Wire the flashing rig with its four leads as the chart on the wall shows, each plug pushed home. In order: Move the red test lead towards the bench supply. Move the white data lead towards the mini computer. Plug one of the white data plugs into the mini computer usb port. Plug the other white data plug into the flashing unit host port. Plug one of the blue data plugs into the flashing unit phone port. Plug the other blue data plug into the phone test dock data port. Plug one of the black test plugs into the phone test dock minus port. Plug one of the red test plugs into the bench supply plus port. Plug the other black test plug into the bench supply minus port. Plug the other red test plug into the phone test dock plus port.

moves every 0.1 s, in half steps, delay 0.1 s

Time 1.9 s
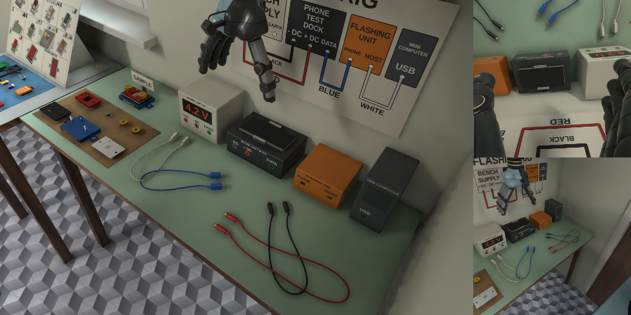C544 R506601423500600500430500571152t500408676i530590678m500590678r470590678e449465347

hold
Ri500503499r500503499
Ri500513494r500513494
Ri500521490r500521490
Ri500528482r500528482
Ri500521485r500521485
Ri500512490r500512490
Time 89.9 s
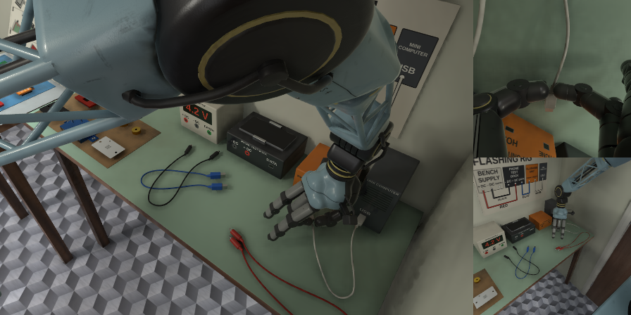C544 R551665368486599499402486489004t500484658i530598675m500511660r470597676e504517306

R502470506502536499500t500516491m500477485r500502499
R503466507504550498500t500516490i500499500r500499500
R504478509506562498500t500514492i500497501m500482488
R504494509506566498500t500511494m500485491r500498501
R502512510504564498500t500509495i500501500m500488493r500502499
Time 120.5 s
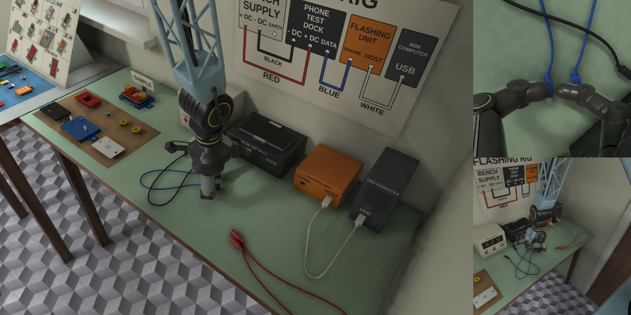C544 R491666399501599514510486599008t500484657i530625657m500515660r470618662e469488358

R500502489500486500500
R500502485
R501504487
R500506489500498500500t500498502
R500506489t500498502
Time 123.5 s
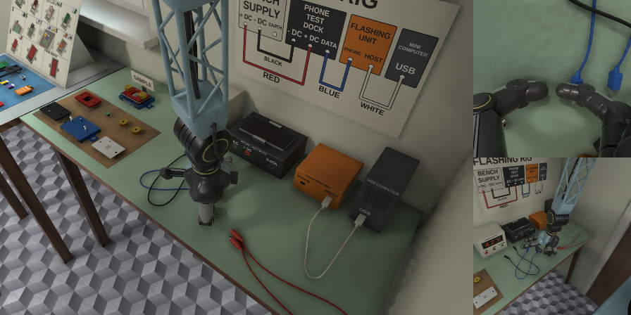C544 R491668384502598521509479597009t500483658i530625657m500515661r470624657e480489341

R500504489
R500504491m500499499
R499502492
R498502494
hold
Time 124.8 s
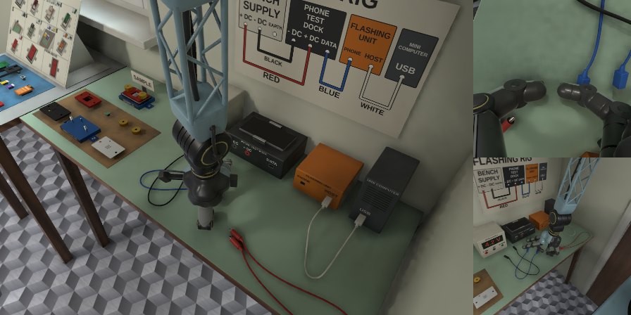C544 R491667381502598521509479597014t500480658i530625657m500517660r470624657e480488339

R499486548496494500500t500501500
R501492552496494500500t500501500
R501496543496494502500
R502498530
R500500515
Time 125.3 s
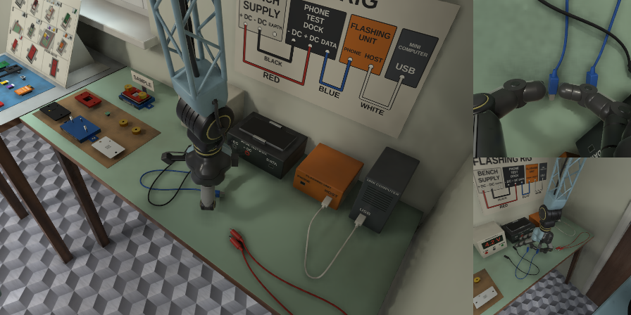C544 R491664392500598518504482598014t500480658i530625657m500517660r470624657e474486347

R500500504499500498500
hold
hold
R501504497500508500500
R501508497500514500500
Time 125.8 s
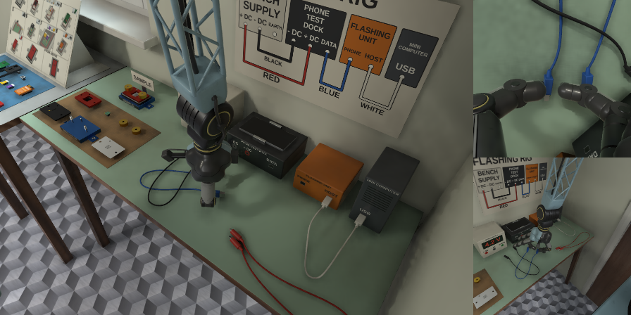C544 R491664393501598517504483598014t500480658i530625657m500517660r470624657e473486349

R501510497500512500500
R502510499
R501506502
R501502506
R500498509
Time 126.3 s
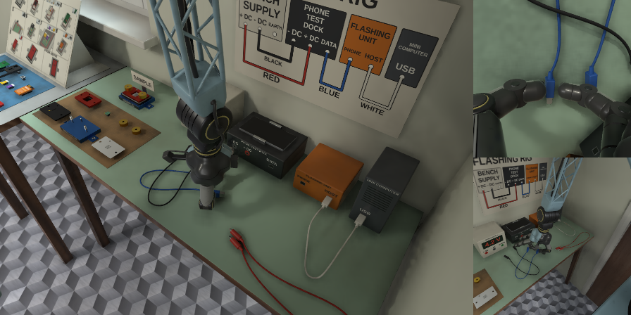C544 R491666393502598517511483598014t500480658i530625657m500517660r470624657e473487351

R500496509
R500494511
R502496510
R501498506
hold
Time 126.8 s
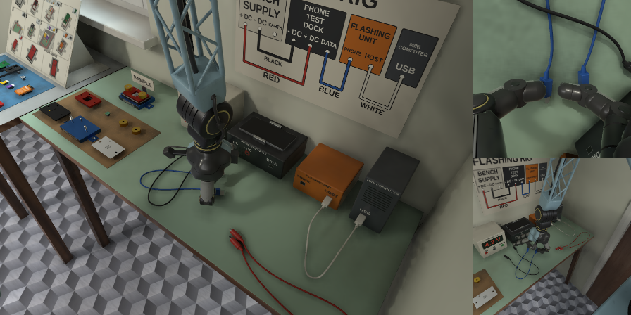C544 R491665396502599517511483598014t500480658i530625657m500517660r470624657e472487353

hold
hold
hold
R502500504
R502500510
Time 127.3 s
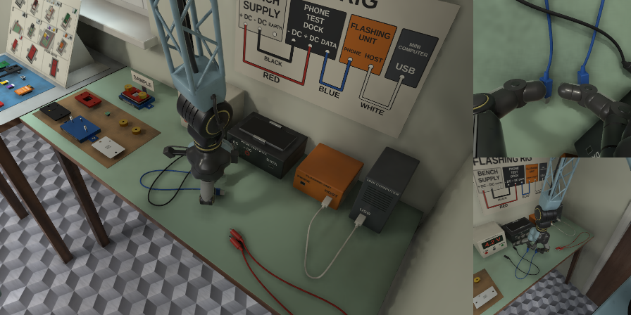C544 R491665396502599517511483598014t500480658i530625657m500517660r470624657e472487353

R501500513
R500502511
R501504508
R501508508
R501508506
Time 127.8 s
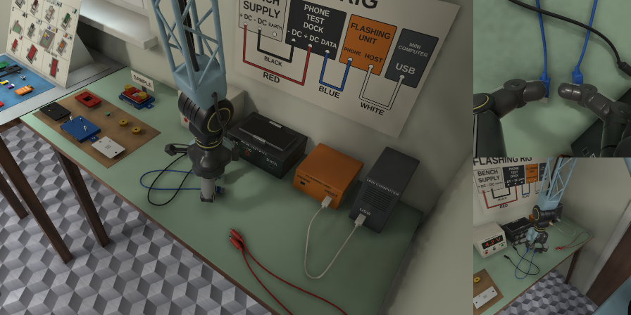C544 R491666398502599517511483598014t500480658i530625657m500517660r470624657e472488354

R499508503
hold
hold
Rt500498502
hold
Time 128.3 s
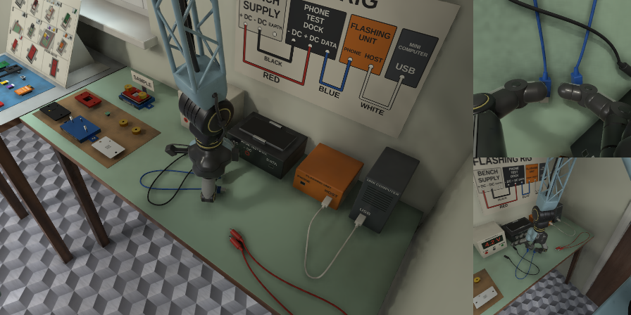C544 R492667399502599517511483598013t500482656i530625657m500517660r470624657e472488355

Rt500497503
Rt500499503m500498500
R497506499501502502500t500498501m500499499
R495506498501504502500t500500501i500497503m500496498r500499501
R494508496502504499500t500502500i500493506m500493497r500494505
R495506493t500503500i500493506m500493497r500490508
R497506493i500492506
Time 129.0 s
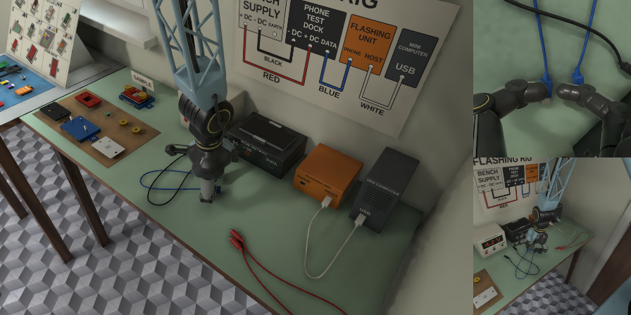C544 R491667398502599517513483598008t500483655i530623659m500514659r470623658e472489355

R499504494t500502501i500492506m500496499r500492506
R497504493t500502501i500492506r500492506
R497504493i500492505m500497500r500492505
R499504492t500502500i500492505m500497499r500492505
R499504494i500493504m500497499r500494504
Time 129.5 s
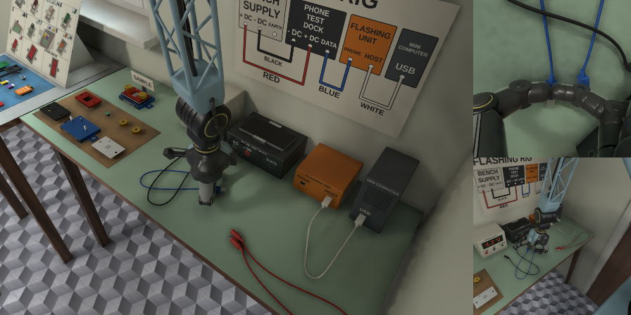C544 R491667397503598517513482598000t500487655i530612667m500508657r470611668e473489354

R498506494t500499501i500501499m500500501r500502499
R499508498t500496502i500512492m500505502r500512491
R499508503t500493503i500516489m500508503r500517487
R501508506t500493504i500515489m500509503r500516487
R500508511t500492505i500509492m500509504r500510492
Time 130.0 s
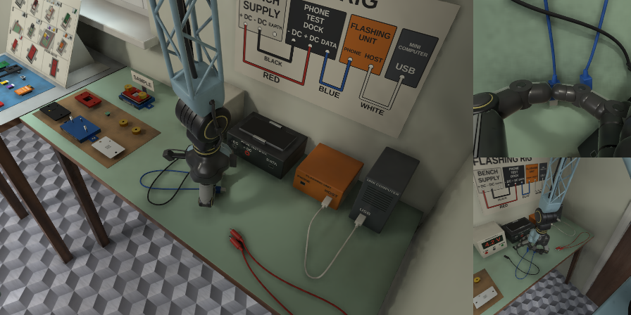C544 R491668396503598518513482598000t500487654i530615665m500510657r470615665e473489354

R501510513t500492505m500508503
R501512513t500492506m500506503
R501514513m500502501
R501512513498500501500t500494507m500498500
R501512513496500502500t500497506
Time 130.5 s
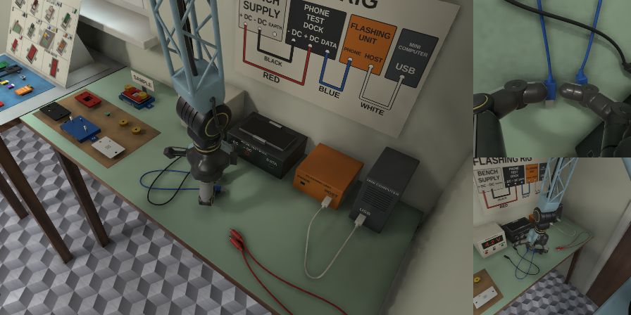C544 R491668397503598517513483598015t500482654i530624657m500519661r470625657e472489355

R500512511496500502500t500501504m500494499
R501512508496500500500m500494499
R500506504492500501500t500501503
R500498504487500501500t500500504m500495500
R500486504487500501500t500501503m500501500
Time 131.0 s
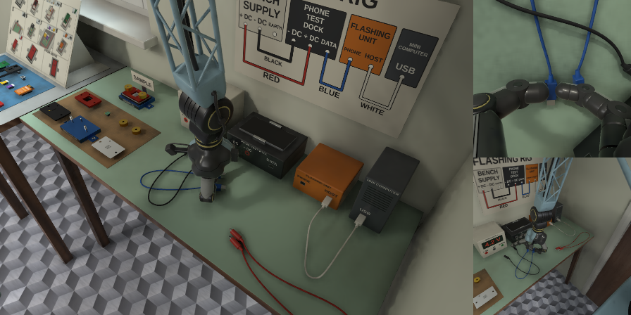C544 R491668399502599513513487598007t500484655i530624657m500514660r470625657e469489360

R499478503489500500500t500502502m500501500e461484530
R500482500t500504501e473488518
Rt500505500
hold
Rt500502500m500499500
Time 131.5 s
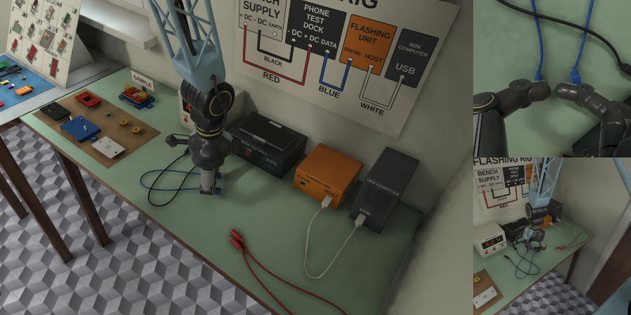C544 R491664399501600505513494599004t500487658i530624657m500514660r470623658e463487365

R500500500t500499500m500498499
R499500492506500499500t500497500m500499499
R499500483513500499500t500494500m500502500
R500500476517500499500t500493500m500505500
R501500478517500499500t500494500
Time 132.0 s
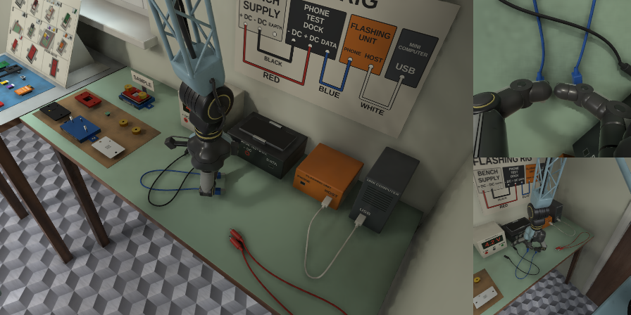C544 R491664398502600509513491599003t500487658i530624657m500513660r470624657e465486361

R500500485
hold
R498500501502500499500
Rt500499500
hold
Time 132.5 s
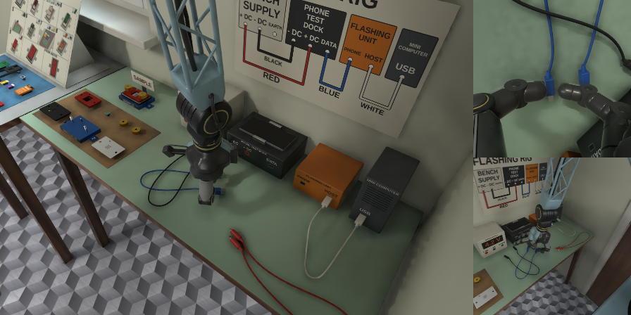C544 R491664395502599517513483598013t500481658i530624657m500517660r470624657e471486352

R500502500
R502510499500490500500
R505518496500480500500
R505518487500480500500
R504512479500488500500
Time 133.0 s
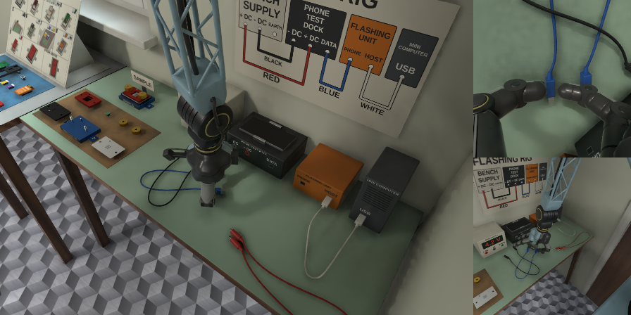C544 R491666395501598517506483598014t500480658i530624657m500518660r470624657e473488351

R500504474
R499500477
R499494487
R501490497
R499492503
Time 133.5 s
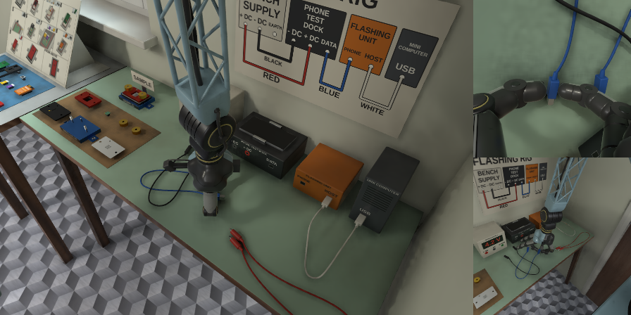C544 R492667390501598518501482598014t500480658i530624657m500518660r470624657e476488347

R501496502
hold
hold
R497500503500516500500
R496500506500530500500
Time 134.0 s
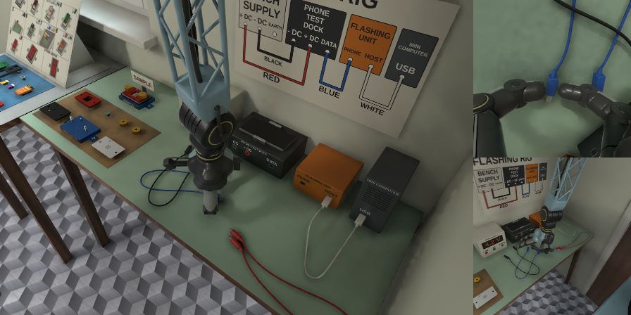C544 R492666390500598517501483598014t500480658i530624657m500518660r470624657e476487347

R497500508500526500500
R501500506
R502498506
R501496508
R500494511
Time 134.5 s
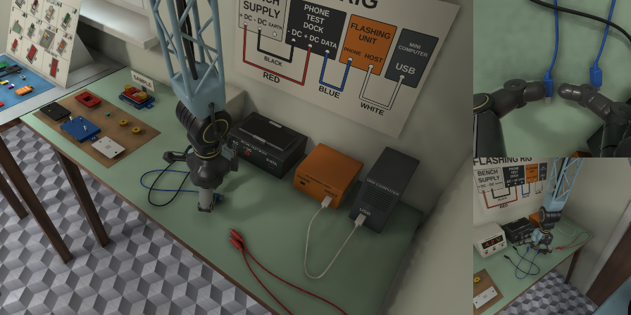C544 R492666391503598517516483597014t500480658i530624657m500518660r470624657e473487351

R502496510
R502498510
R501500513
R501500513
R503502512
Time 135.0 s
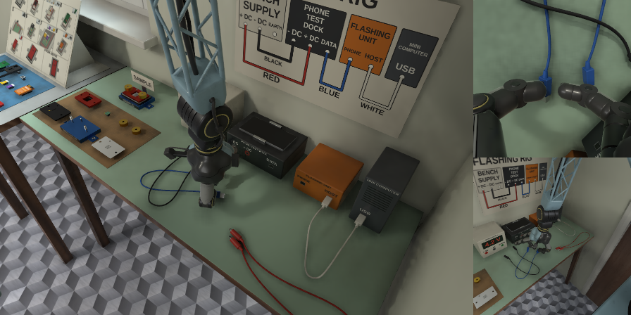C544 R492665394503598517516483597014t500480658i530624657m500518660r470624657e472487352

R501504508
R501506506
R500506504
R501504502
hold
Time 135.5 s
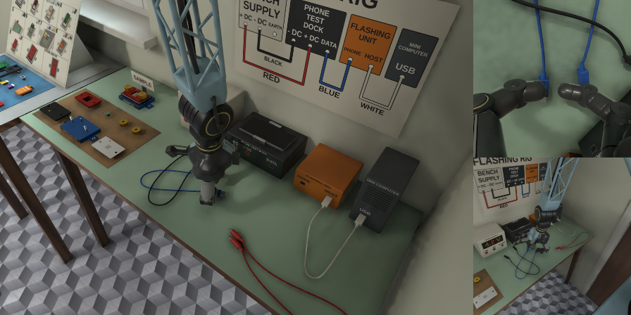C544 R492666396503598517516483597014t500481657i530624657m500518660r470624657e472488354

Rt500499501
hold
Rt500499502
hold
R500498500
R500494500t500498502
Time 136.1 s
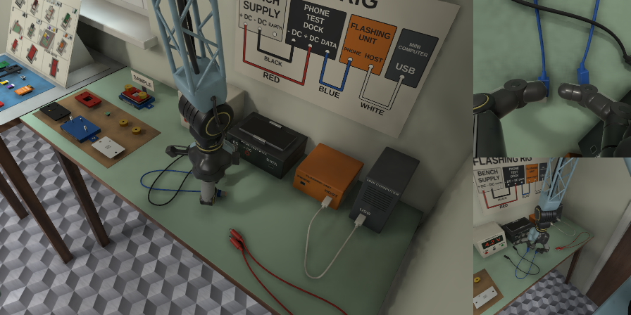C544 R492666396503599517516483597013t500481657i530624657m500518660r470624657e472488354

hold
hold
Rt500500499
hold
hold
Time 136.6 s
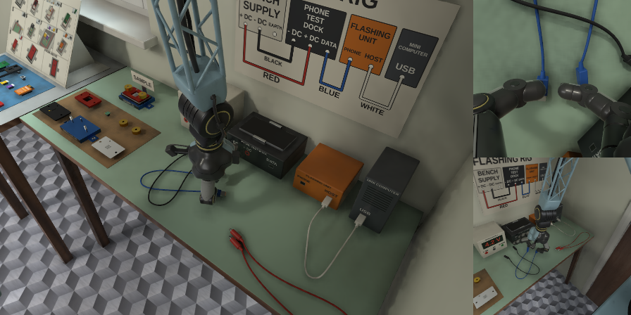C544 R492666396503598517516483597015t500480659i530624657m500518660r470624657e472487354

hold
hold
R500502500500504500500t500502500m500498500
R501504497500506500500t500501500m500499500
R499504494t500504498i500498502m500494497r500498502
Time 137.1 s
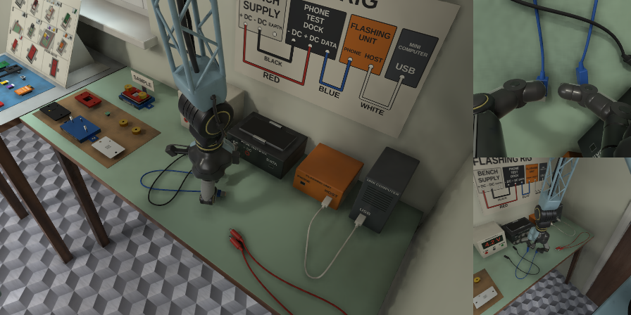C544 R492666396503598517516483597015t500480658i530624657m500518660r470624657e472487354

R499502492500502500500t500508496i500495504m500487493r500493506
R498500490t500512494i500493506m500481489
R498500490i500492506m500485492r500492506
R498500490t500507497i500492506m500492497r500492506
R498502490t500497503i500506495m500508506r500507494
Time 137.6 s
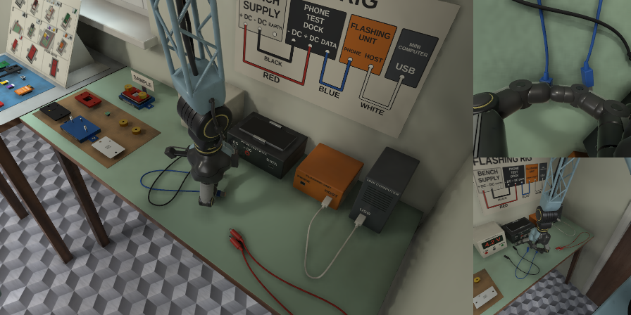C544 R492666394504598517519483597000t500488654i530618662m500506654r470618663e472487353

R499502492i500507495
R499502494i500508494
R500502496i500504497
R499504498t500499501m500501501
hold
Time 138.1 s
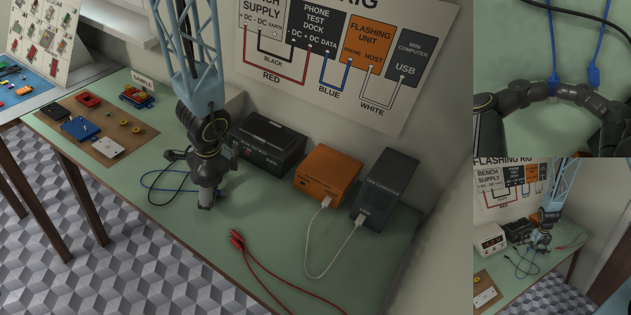C544 R492667392504598517519483597005t500485657i530624658m500513660r470624657e473487352

hold
hold
R501500502
R501500506t500498500m500502500
R500500509t500497500m500503500
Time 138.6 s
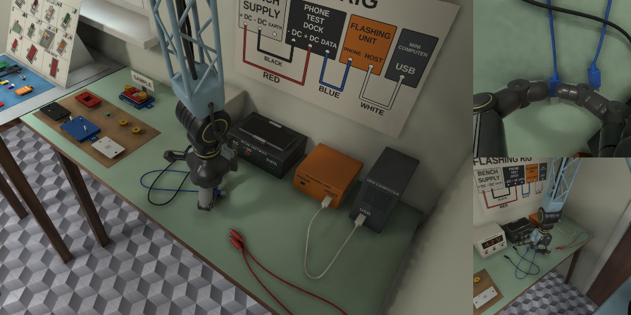C544 R492667393504598517519483597006t500484658i530625657m500514660r470624657e473488352

R500500509t500498500
R501502506t500496500m500505500
R501504506m500503500
R500506504
R500506504t500499500m500499500
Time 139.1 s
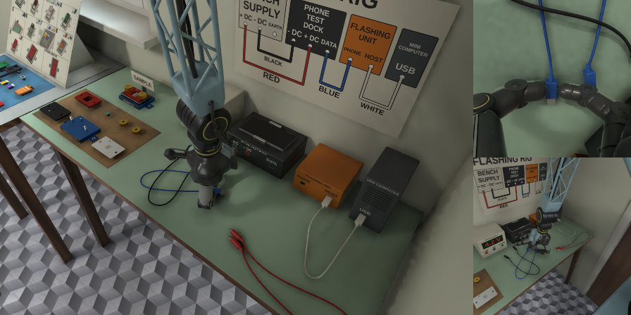C544 R492667395503598517519483597014t500481658i530625657m500518660r470624657e472488354

R499508503m500499500
R499508503
hold
R498502501
Rt500501500m500498500
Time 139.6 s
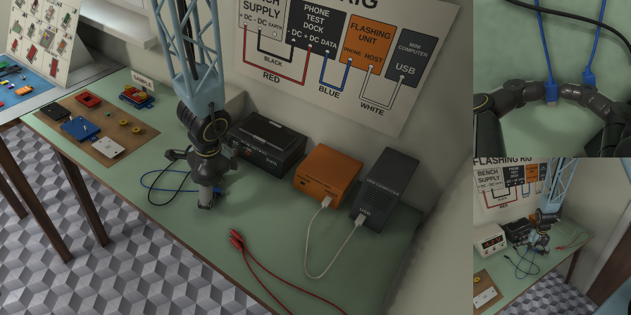C544 R492669395504598517519483597015t500480657i530625657m500518660r470624657e473490355

Rt500505500m500495500
R500500500498500501500m500499500
R500496500493500503500t500501500m500498499r500499501
R501488502486500504500t500501498i500497503m500495496r500495504
R500476504484500503500t500502497i500492507m500491495r500493506
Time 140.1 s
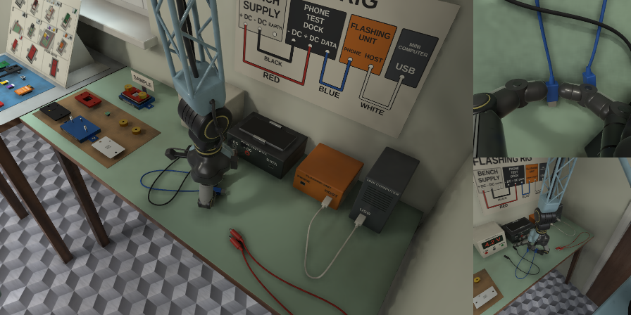C544 R491669395502599514519486597013t500482658i530625657m500517661r470624657e472489357

R500470504486500502500i500491507m500492496r500492506
R500478500489500500500t500504498i500491507r500492506
R502492499i500492506r500492506
Ri500492505r500492505
Rt500505498i500492505r500492505
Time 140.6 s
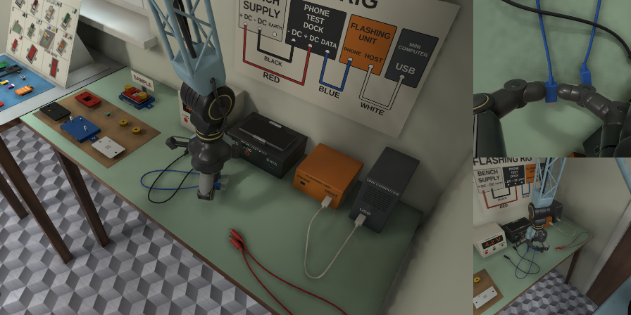C544 R491664396501600505519495598011t500481657i530613666m500515659r470613666e463486364

R502498499t500506497i500493504m500491496r500492505
R511494495502492499500t500511495i500494504m500484492r500492504
R526486491504480498500t500514492i500493504m500478487r500492504
R549476483505462496500i500494503r500492504
R569470479505448496500t500515491m500478487e542490430
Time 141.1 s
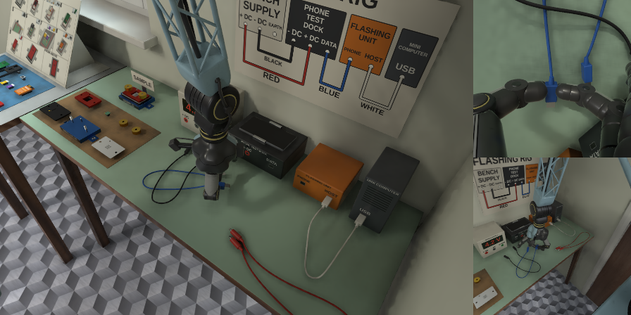C544 R495662394501600507510493599010t500482657i530602673m500514659r470600673e464485361

R581476476507442497500i500496502r500496502e551500421
R586488476509440496500i500496502r500497502e557510421
R583496475510438498500i500496502e559520424
R581498476510438498500e561526419
R581502476510440498500
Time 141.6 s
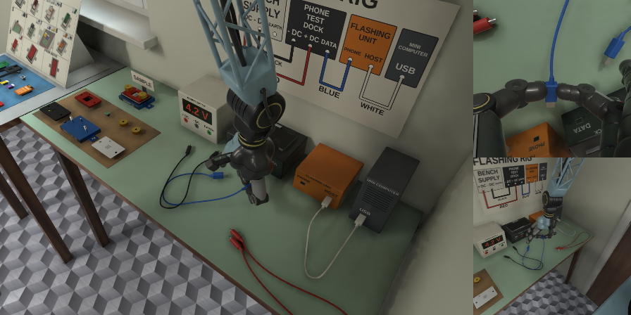C544 R513658389500599513463488592009t500482657i530597676m500514659r470596676e477486343

R585504474509440500500
R584506479509440500500
R583512490508446499500
R574520505505458496500
R554522518500476496500
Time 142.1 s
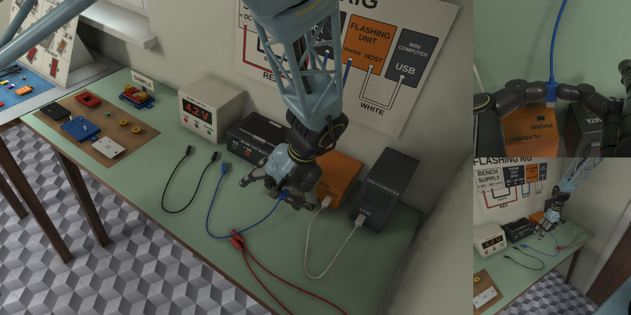C544 R536660384492598518419483556009t500482657i530596676m500514659r470595676e493498322

R530518524498490494500
R512508517
R503502507
hold
hold
